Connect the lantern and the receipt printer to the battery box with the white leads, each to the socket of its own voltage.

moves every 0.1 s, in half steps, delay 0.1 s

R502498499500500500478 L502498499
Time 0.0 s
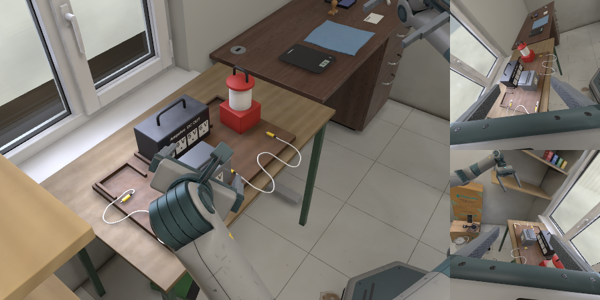C544 R595611479417542464451475583128e654640566 L489637389505553585589536473128e538658297

R500502500
R493508498497502497460
R478522496492504492460
R461540492486508485460
R443562488480512479475
R430578488474516474469
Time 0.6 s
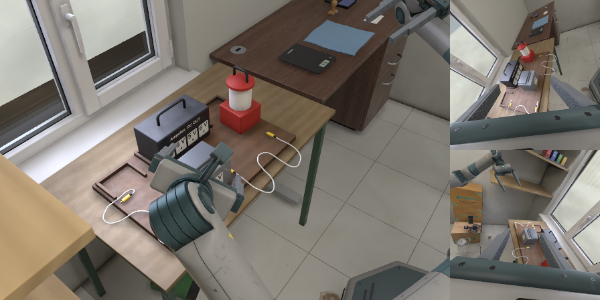C544 R591615479418544464452480585073e652642566 L489637389505553585589536473128e538658297

R424590485473520470500
R422598486475522467478
R424602485476524465500
R424604487478526465500
R427604489480528466500
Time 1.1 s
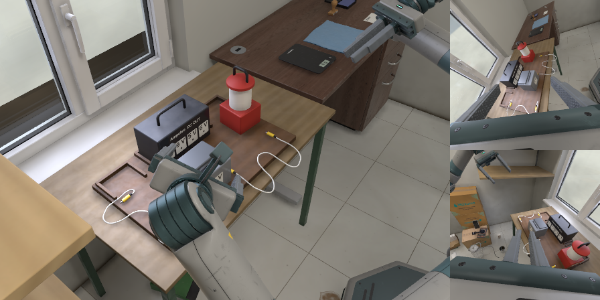C544 R575633476424554465462505592020e641651562 L489637389505553585589536473128e538658297

R427606489483530467500
R427606491487534468500
R429608490489536468500
R428606493494538471500
R430608494497538472500
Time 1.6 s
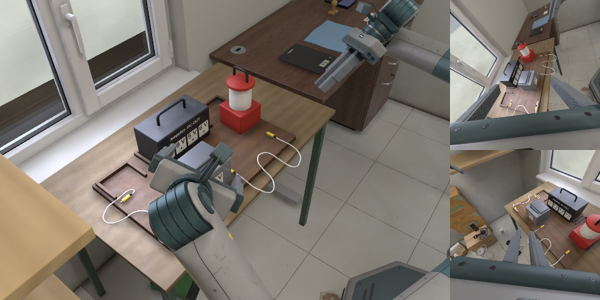C544 R560655474432568473486524596020e628660555 L489637389505553585589536473128e538658297

R431608496501540475500e435532449
R431608496504542476500e441510458
R429606498507544481500e440498454
R430606500512546484500e438484453
R430604500516544491500e436488447
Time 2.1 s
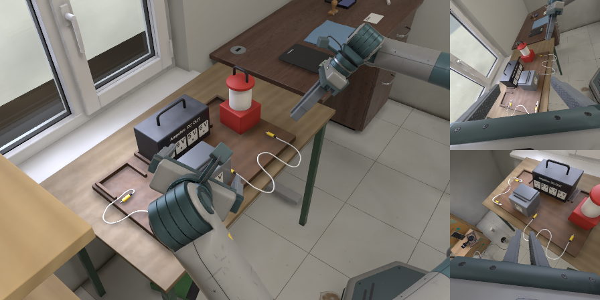C544 R544678473441580491518524596020e615665546 L489637389505553585589536473128e538658297

R430604500519544495500e432482442
R428602503523542502500e433492437
R428600503527540507500e429480430
R428598503528536513500e430474426
R428596503530534519500e431474421
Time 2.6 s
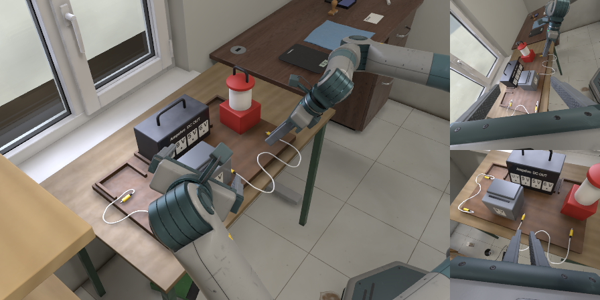C544 R529700473446582520547510588020e601662534 L489637389505553585589536473128e538659297

R429592505531528523500e434476418
R433588506530522525500e437478413
R439574506526516526500e445478418
R450562505521512523500e455488427
R462542506515508519500e465488439
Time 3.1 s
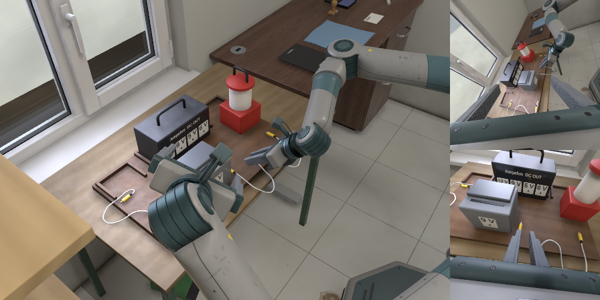C544 R515719473442567546563500578020e588657518 L488637389505553585589536473128e538658297

R476528504510504514500e476490457
R486514504506502509500e484488471
Re491496484
hold
hold
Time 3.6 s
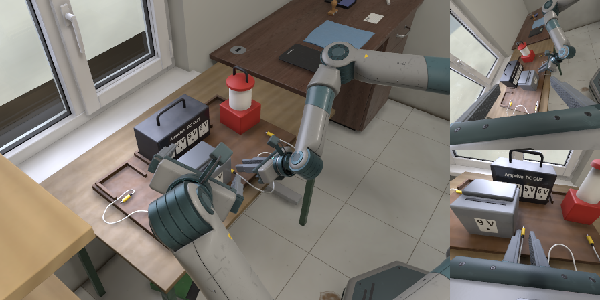C544 R509726474438557554566500575020e583655510 L489637389505553585589536473128e538658297

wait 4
R505496503
hold
R505496503
hold
hold
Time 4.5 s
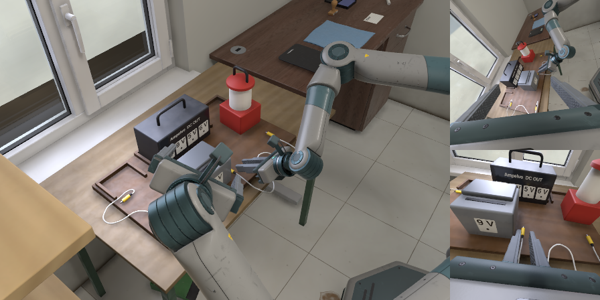C544 R509726474438557554566500576020e583655510 L489637389505553585589536473128e538658297

hold
R499502504
R492508508
R483520515
R475528521
R469532525500498500500
R471532522
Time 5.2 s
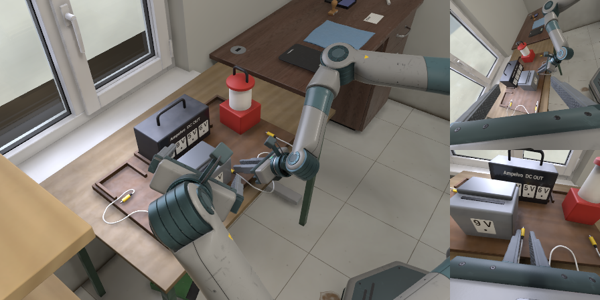C544 R507729476438557554566500575020e583657510 L489637389505553585589536473128e538658297

R476530519
R485526514
R490518511
R496510507
R499506504500500500500
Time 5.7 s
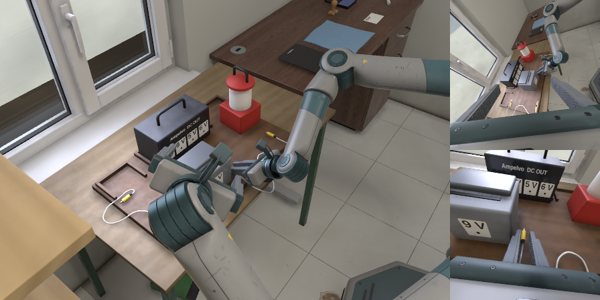C544 R502735480438557553565500576020e584660510 L489637389505553585589536473128e538658297

R501502502
hold
hold
R502498499500500500480
hold
